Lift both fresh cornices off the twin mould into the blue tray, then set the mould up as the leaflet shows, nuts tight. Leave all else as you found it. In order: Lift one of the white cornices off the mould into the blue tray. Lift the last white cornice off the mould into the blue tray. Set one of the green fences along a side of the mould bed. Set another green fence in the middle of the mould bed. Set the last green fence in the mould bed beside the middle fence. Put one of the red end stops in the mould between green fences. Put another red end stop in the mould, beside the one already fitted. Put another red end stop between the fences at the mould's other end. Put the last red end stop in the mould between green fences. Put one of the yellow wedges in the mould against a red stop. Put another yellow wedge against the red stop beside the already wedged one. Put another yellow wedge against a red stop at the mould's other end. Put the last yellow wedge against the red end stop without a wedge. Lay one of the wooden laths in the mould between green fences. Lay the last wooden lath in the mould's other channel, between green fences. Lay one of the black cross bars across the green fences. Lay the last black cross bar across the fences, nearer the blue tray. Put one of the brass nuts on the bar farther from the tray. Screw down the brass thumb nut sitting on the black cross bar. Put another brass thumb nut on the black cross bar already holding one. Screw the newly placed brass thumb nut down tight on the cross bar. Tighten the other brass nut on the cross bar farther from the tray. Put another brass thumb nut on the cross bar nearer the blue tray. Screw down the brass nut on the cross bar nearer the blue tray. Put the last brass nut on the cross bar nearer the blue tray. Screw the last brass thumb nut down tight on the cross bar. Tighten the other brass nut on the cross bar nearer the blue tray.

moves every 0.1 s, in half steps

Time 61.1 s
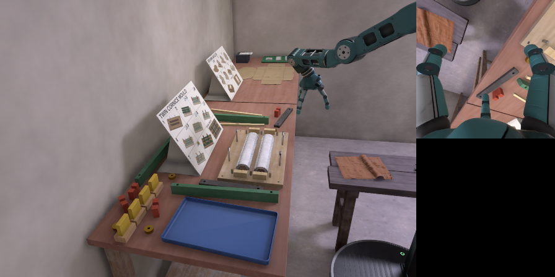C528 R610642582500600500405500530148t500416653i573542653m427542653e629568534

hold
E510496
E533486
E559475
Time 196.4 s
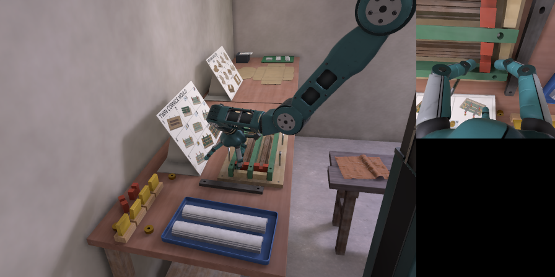C528 R514660496504600501431503428098t500470652i524514652m400557633e553591446

Ri498499500
hold
hold
R500496500
R500490500
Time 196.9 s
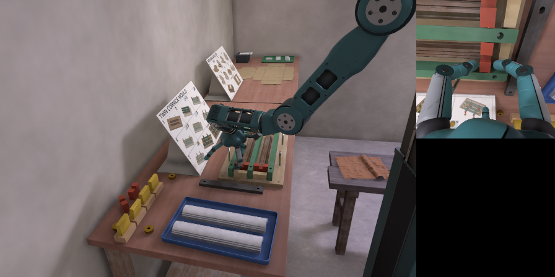C528 R514660496504600501431503428094t500474652i522513652m400557633e553591446

R500478500
R501466497
R505460496500498500500
R514460492500492500500
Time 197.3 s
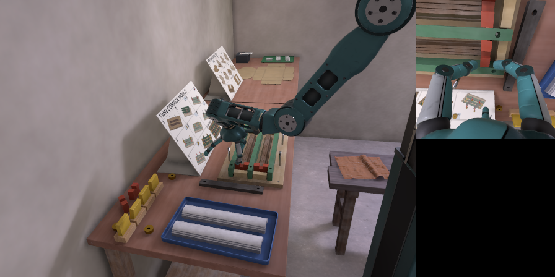C528 R514655496504600501431503428094t500474652i522513652m400557633e555592445

R529466482500484500500
R546474470498476501500
R559482462498468501500
R568484456498462501500
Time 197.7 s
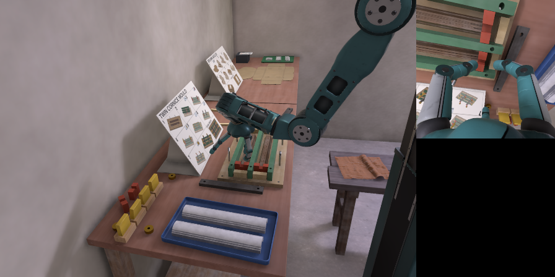C528 R523648490503600501444502417094t500474652i522513652m400557633e565598438

R571486454498460501500
R571488454498460501500
R571492454498460501500
R570496455498460501500
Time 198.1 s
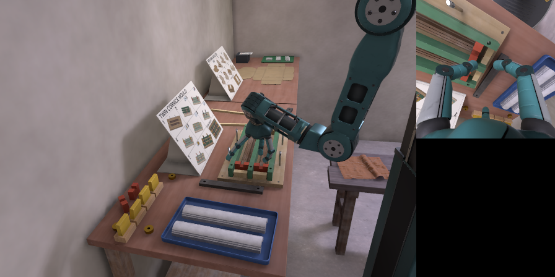C528 R538645481502600501470501405094t500474652i522513652m400557633e583604426

R569500453498460501500
R569502453499460503500
R566504457499464503500
R558504463498468501500
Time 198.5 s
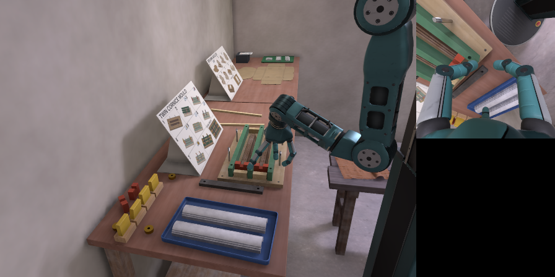C528 R550646472500600500495500400094t500474652i522513652m400557633e600604412

R538504474500478500500
R522502486500488500500
hold
R502502499500498500500
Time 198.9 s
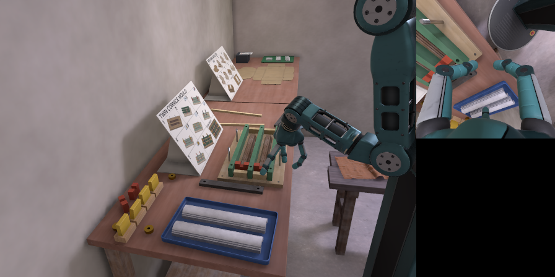C528 R558646467500600500509500400094t500474652i522513652m400557633e606602406

hold
R500500500
hold
B500500496
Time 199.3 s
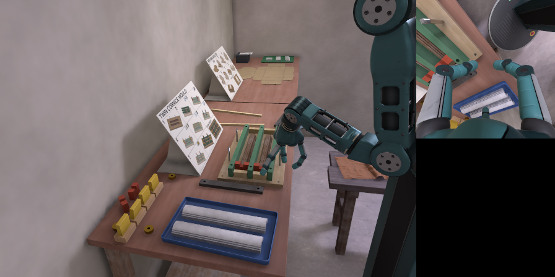C528 R557646467500600500509500400094t500474652i522513652m400557633e606602406

B500500490
B500500481
B500500472
B500500464
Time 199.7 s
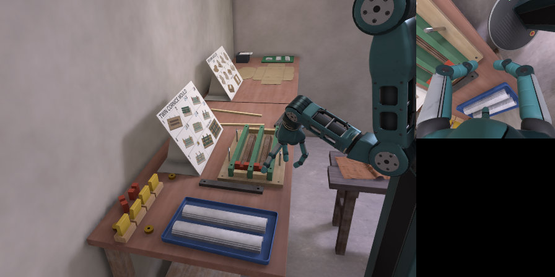C528 R559646469500600500506500400094t500474652i522513652m400557633e606602406

B500500457
R503500501 B500500451
B500500444
B500500438
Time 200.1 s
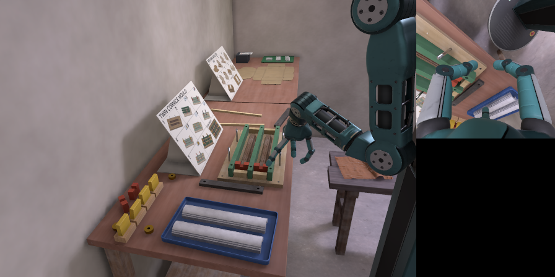C528 R567646476500600500493500400094t500474652i522513652m400557633e604602407

B500500433
B500500428
B500500424
B500500419
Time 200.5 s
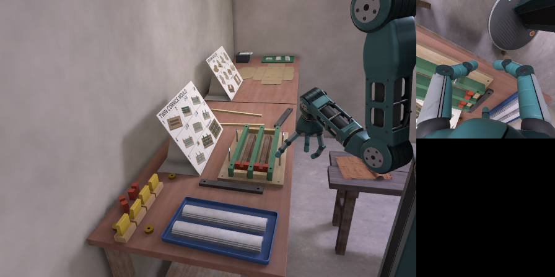C528 R581646484500600500471500404094t500474652i522513652m400557633e602602408

R500500500500502500500 B500500417
B500500414
B500500413
B500500412
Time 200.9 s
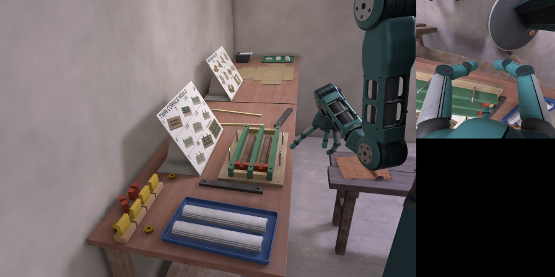C528 R599646490500600500447500415094t500474652i522513652m400557633e601602411

B500500412
B500500412
B500500414
B500500416
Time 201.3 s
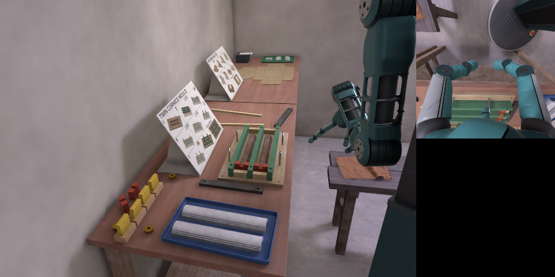C528 R617646490500600500428500431094t500474652i522513652m400557633e600602414

B501500419
B501500423
B500500428
B499500433
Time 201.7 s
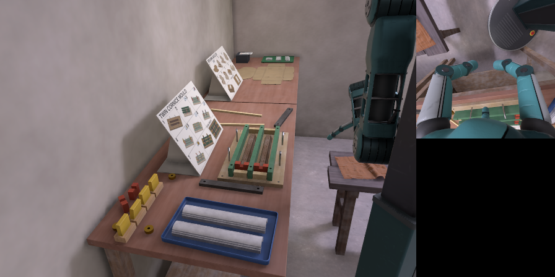C528 R633646488500600500414500448094t500474652i522513652m400557633e599602417

B500500438
B500500444
B500500451
B500500458
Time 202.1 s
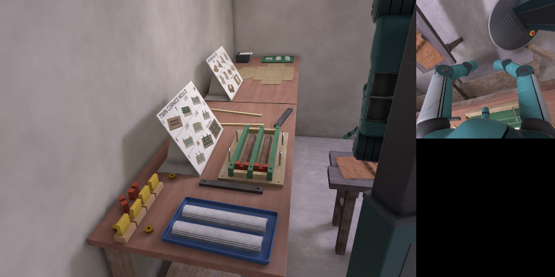C528 R645646483500600500407500463094t500474652i522513652m400557633e599602419

B500500465
B500500473
R498500500500498500500 B500500481
B500500489
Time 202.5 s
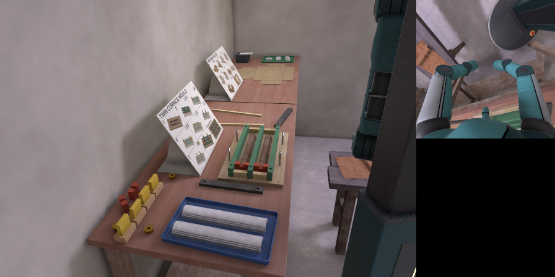C528 R650646480500600500404500471094t500474652i522513652m400557633e600602420

B501500497
B503500506
B507500515
B511501524
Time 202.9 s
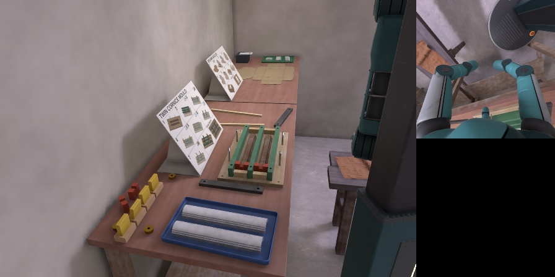C528 R649646481500600500405500470094t500474652i522513652m400557633e599602421

B516501533
R499500504 B520501540
B523501547
B527502554
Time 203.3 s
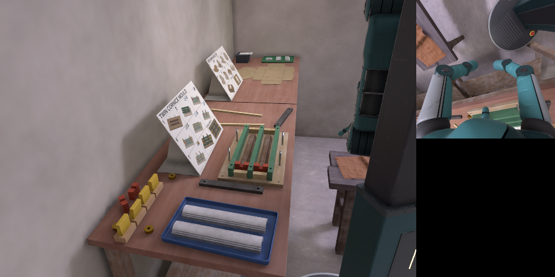C528 R641646493500600500409500459094t500474652i522513652m400557633e598602427

B530502561
B533502566
B535503571
R498500502 B538503577
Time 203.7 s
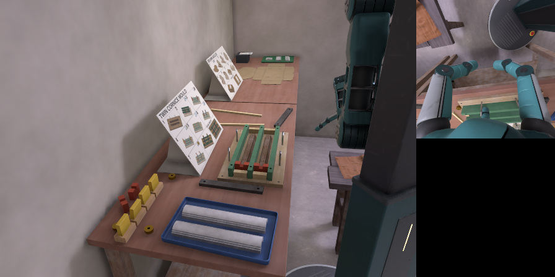C528 R626646508500600500417500445094t500474652i522513652m400557633e594602437

B539503579
B540503581
B541504585
B542504587
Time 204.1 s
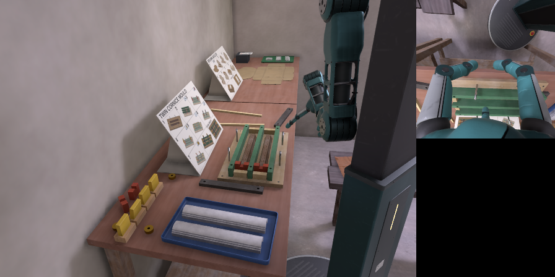C528 R601646525500600500432500427094t500474652i522513652m400557633e587602449

B543504586
R498500499 B542504584
B541504583
B540504581
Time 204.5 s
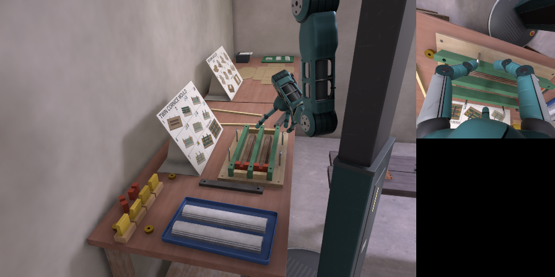C528 R567646538500600500455500411094t500474652i522513652m400557633e576602459

B538503577
B536503572
B534503568
R501500499 B531503563
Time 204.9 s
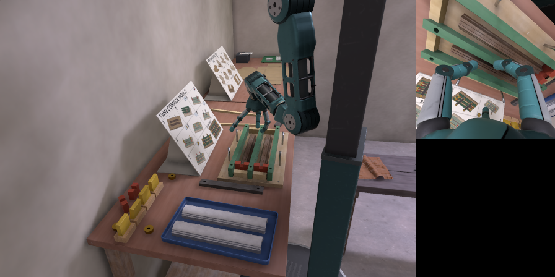C528 R539646540500600500476500403094t500474652i522513652m400557633e565602466

B527502555
B524502547
B521502540
B517501534
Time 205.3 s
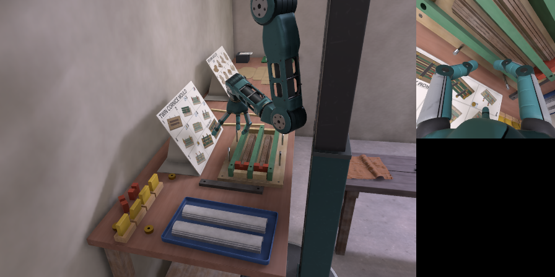C528 R521646538500600500489500401094t500474652i522513652m400557633e556602468

B512501525
R503500501 B508501517
B504501510
hold
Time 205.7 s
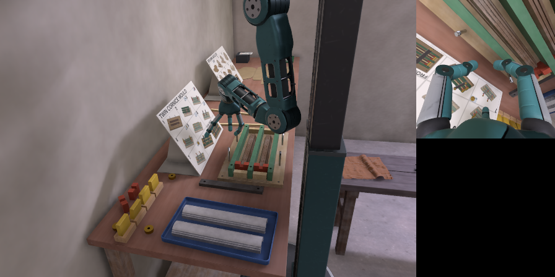C528 R513646537500600500495500400094t500474652i522513652m400557633e553602469

hold
R493496497500498500500 B500500500
R481490493499494498500
R457480480496484498500
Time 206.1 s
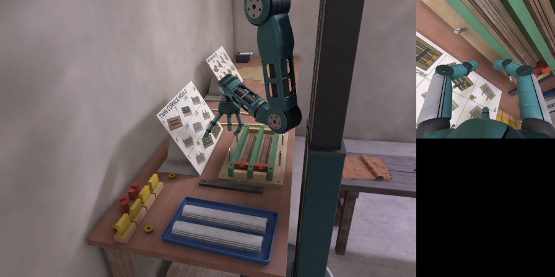C528 R512646536500600500496500400094t500474652i522513652m400557633e553602470

R437472464494476499500
R426472443494468499500
R425474427494464499500
R431482414494462499500
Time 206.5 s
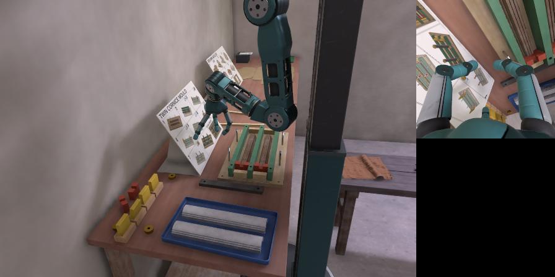C528 R498640525502600497518496402094t500474652i522513652m400557633e552603477

R437488405496462500500
R444496398496462500500
R448502396497462502500
R454508394499462503500
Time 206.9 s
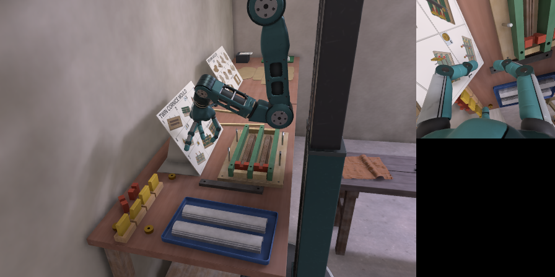C528 R486639505504600496544495410094t500474652i522513652m400557633e552604483

R456512393500462504500
R455514396502462506500
R452514398503462508500
R443508403502462511500
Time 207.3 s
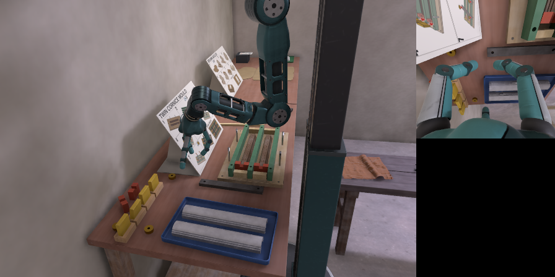C528 R478641486502600499564498423094t500474652i522513652m400557633e548604486

R431502411502462511500
R420500423500462512500
R411500431499462510500
R404502438498462508500
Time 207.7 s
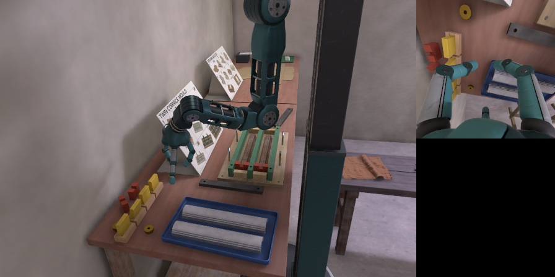C528 R463641469494600501582505444094t500474652i522513652m400557633e536604483

R400506443499462506500
R397512450499462506500
R398518456497462507500
R399524460497462507500
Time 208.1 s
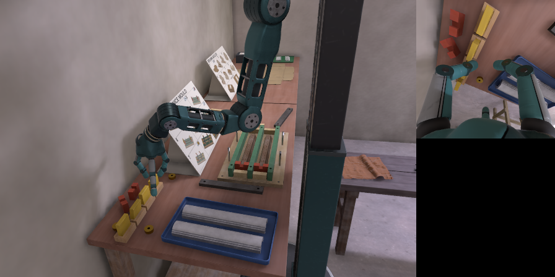C528 R439644456491600498595508471094t500474652i522513652m400557633e521602476

R402528465497464507500
R415536474497470507500
R429542481498474504500
R446544487498480504500
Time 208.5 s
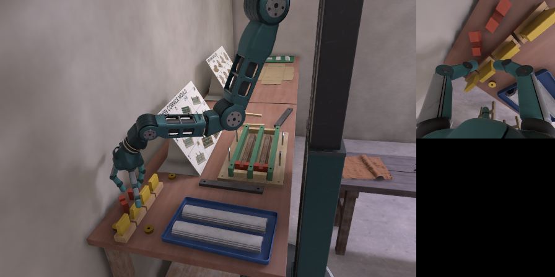C528 R423650450489599495599511491094t500474652i522513652m400557633e508597473

R460540492498486504500
R476530496499492503500
R487516499
R496506500498498501500
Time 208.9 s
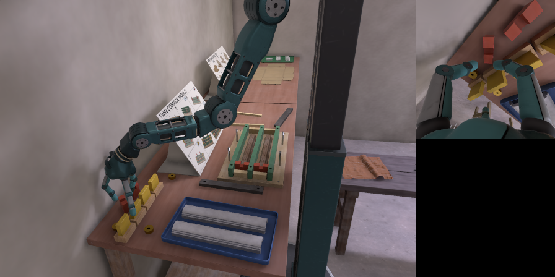C528 R415657448488599493599512501094t500474652i522513652m400557633e502595472

hold
hold
hold
hold
R501502502
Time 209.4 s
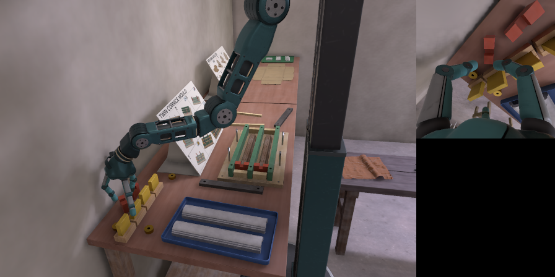C528 R415657448488599492599512501094t500474652i522513652m400557633e502595472

R501506502
R502514503
R500522504
R500530504502500499500
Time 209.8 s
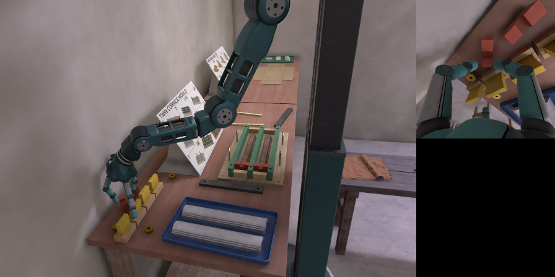C528 R415661449488599492599512501094t500474652i522513652m400557633e502595473

R500530500
R500522500
R500514500
hold
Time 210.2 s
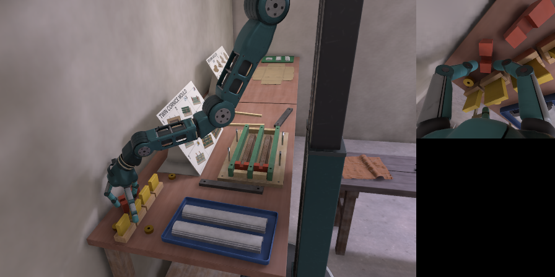C528 R415665449489599493599512501094t500474652i522513652m400557633e501594472

hold
hold
Rt500508500i493496500
hold
hold
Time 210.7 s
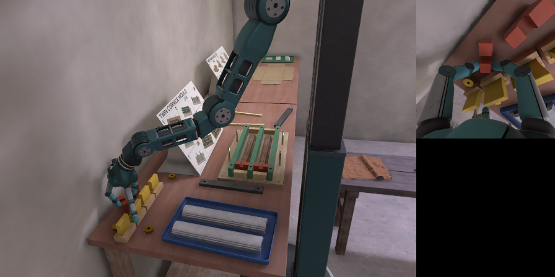C528 R415665449488599493599512501088t500480652i518511653m400557633e501594472

hold
Rt500504499i496497499
Rt500505499i494496498
Rt500506499i492495498
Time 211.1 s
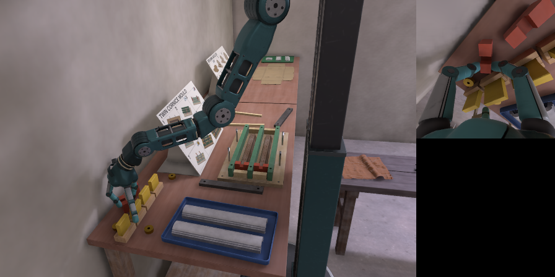C528 R415665449488599493599512501085t500481653i517510653m400557633e501594472

Rt500506498i491495497
Rt500507497i490494496
Ri489494494
hold
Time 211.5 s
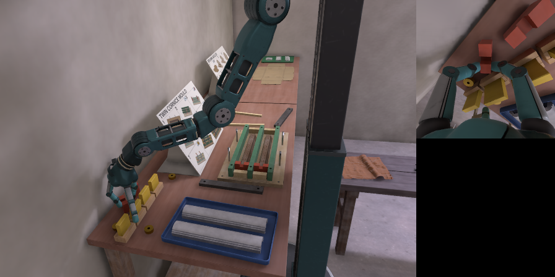C528 R415665449488599493599512501085t500482653i516509653m400557633e501594472

hold
R500496500
R500488500
R500472500
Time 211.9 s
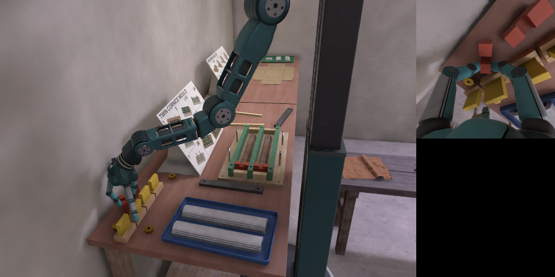C528 R416663449489599493599512501085t500482653i516509653m400557633e501594472

R500458500
R503446501
R510442505500502500500
R531438511499510498500
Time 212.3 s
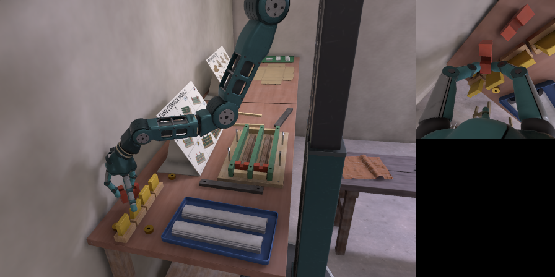C528 R417652449488599493599512500085t500482653i516509653m400557633e504596473

R552440522498520497500
R573450529494528494500
R589462536493534493500
R597476540495536492500
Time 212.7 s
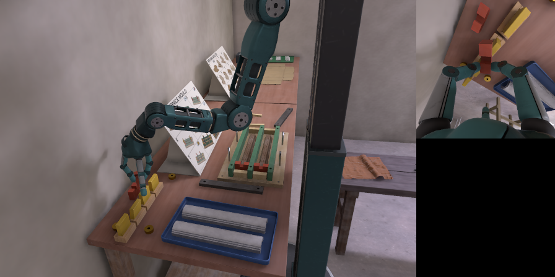C528 R430643455490599491598509483085t500482653i516509653m400557633e515600476

R598486542496538490500
R598492542496540490500
R596496543497540492500
R593498545497538492500
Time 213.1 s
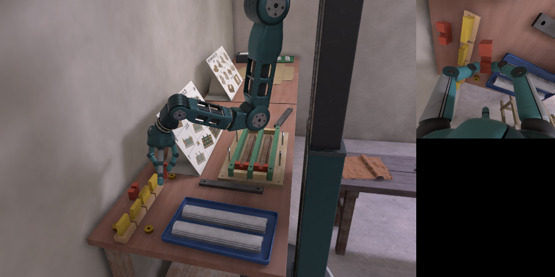C528 R450641463492599491590503456085t500482653i516509653m400557633e530604481

R588498548497538492500
R583498552498540489500
R577500558498540489500
R572500565499538491500
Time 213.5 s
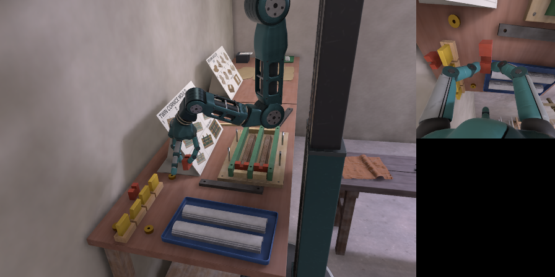C528 R470640475495599490572496431085t500482653i516509653m400557633e543605485

R568498573501538490500
R562496582501538490500
R558496587501538490500
R555496593502538489500
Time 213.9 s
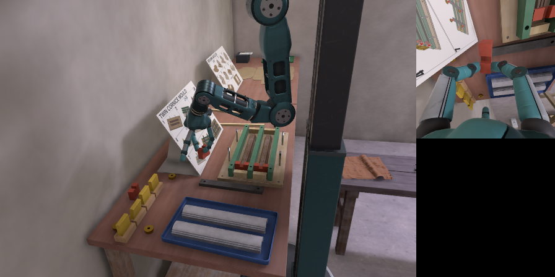C528 R483639492499600490550492414085t500482653i516509653m400557633e553604485

R552496597502538489500
R550496601502538489500
R550496601505536490500
R550500601505536490500
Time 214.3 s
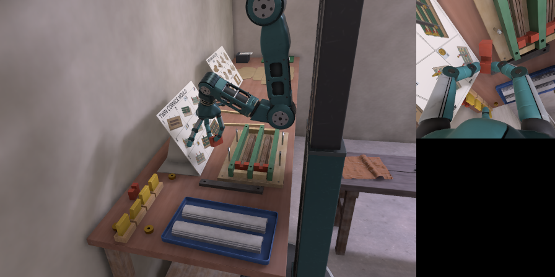C528 R494638513504600491525490404085t500482653i516509653m400557633e554603480

R553504599505538490500
R556508595506538491500
R558510591508538490500
R562512586509536492500
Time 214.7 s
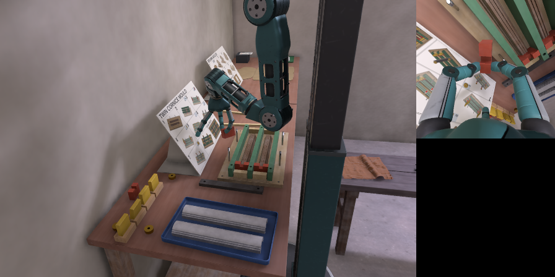C528 R506640532507599492497493400085t500482653i516509653m400557633e548604478

R564514582509536492500
R569516575512538492500
R572516568512538492500
R575514559513538494500
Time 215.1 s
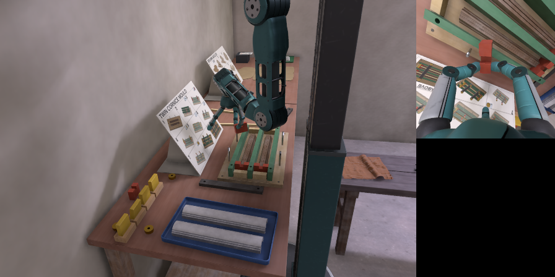C528 R520643546510599496470499405085t500482653i516509653m400557633e544604479

R578512555514536496500
R580508551514536496500
R582508547515536498500
R584506546517536496500
